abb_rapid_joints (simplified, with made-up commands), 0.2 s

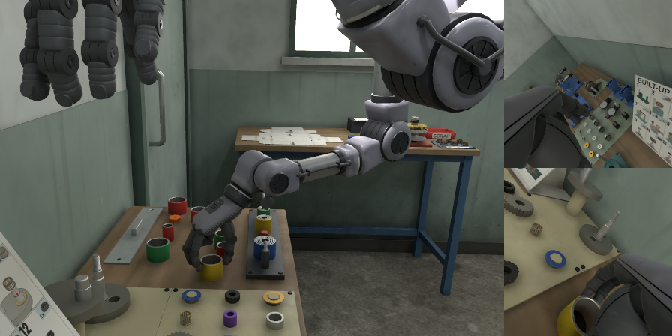R joints -12 1 97 -2 -46 5, 412 -281 36, 3 0 -100, 100 -6 3, 47, tips 15 16 124, 23 78 125, 5 79 125, -11 40 66, -27 38 60. L joints 59 -7 79 144 110 -146, 679 185 465, 0 0 -100, -65 -76 0, 96, tips 15 12 123, 26 -105 124, 5 -106 125, -16 -106 122, -40 -102 103. Torso joints 603. Base. Camera 731 492 484, -45 -85 -27, -88 47 2
T_ROB_R: MoveAbsJ [-12.4,0.7,97.1,-2.0,-46.1,4.6], v10, fine, tool0;
T_ROB_R: g_MoveTo 47.5;
T_ROB_R: Set_thumb [15.4,16.0,124.2];
T_ROB_R: Set_index [23.3,78.3,125.2];
T_ROB_R: Set_middle [5.0,78.6,125.1];
T_ROB_R: Set_ring [-11.3,40.2,66.1];
T_ROB_R: Set_little [-27.0,37.5,59.8];
T_ROB_L: MoveAbsJ [58.7,-7.2,78.5,144.1,109.5,-145.7], v10, fine, tool0;
T_ROB_L: g_MoveTo 96.0;
T_ROB_L: Set_thumb [15.0,12.0,123.1];
T_ROB_L: Set_index [25.9,-105.4,124.4];
T_ROB_L: Set_middle [5.0,-106.2,125.3];
T_ROB_L: Set_ring [-16.1,-106.3,121.7];
T_ROB_L: Set_little [-39.7,-102.0,103.2];
Set_torso [603.2];
Set_base [0.0,0.0,0.0];

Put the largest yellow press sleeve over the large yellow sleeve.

T_ROB_R: MoveAbsJ [-12.4,0.7,97.1,-2.1,-46.1,4.6], v10, fine, tool0;
T_ROB_R: g_MoveTo 45.6;
T_ROB_R: Set_thumb [15.4,15.4,124.2];
T_ROB_R: Set_index [23.4,75.5,125.2];
T_ROB_R: Set_middle [5.0,75.9,125.1];
T_ROB_R: Set_ring [-11.5,40.2,65.7];
T_ROB_R: Set_little [-27.0,37.6,60.0];
